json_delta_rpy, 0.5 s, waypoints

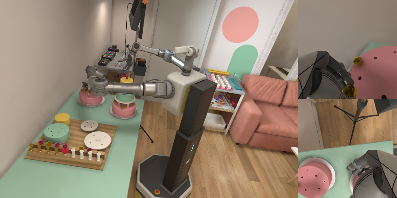R 703 72 340, 7 91 -41, -3 -41 -91, 104, tips 9 -10 133, 25 112 135, 6 113 135, -11 113 131. L 743 387 145, 4 2 -100, -94 -34 -4, 22, tips 15 -31 134, 26 -68 135, 6 -69 135, -11 -46 60. Base. Camera -629 1175 1027, 56 -66 -50, -70 -70 15

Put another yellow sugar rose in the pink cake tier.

{"right": {"position": {"x": 0.1, "y": 0.4, "z": -0.2}, "thumb": {"thumb_x": 0.0, "thumb_y": 0.1, "thumb_z": 0.0}, "index": {"index_x": 0.0, "index_y": -0.1, "index_z": 0.0}, "ring": {"ring_x": 0.0, "ring_y": -0.1, "ring_z": 0.0}}, "left": {"position": {"x": -0.3, "y": 1.6, "z": -21.9}, "grip": 0.07, "thumb": {"thumb_x": -2.0, "thumb_y": -12.0, "thumb_z": -3.0}, "index": {"index_x": -1.0, "index_y": 5.8, "index_z": -1.7}, "middle": {"middle_x": -0.2, "middle_y": 5.8, "middle_z": -2.0}, "ring": {"ring_x": 0.0, "ring_y": 0.9, "ring_z": 0.6}}, "base": {"forward": 0.0, "left": -0.2, "turn_left": 0.0}}
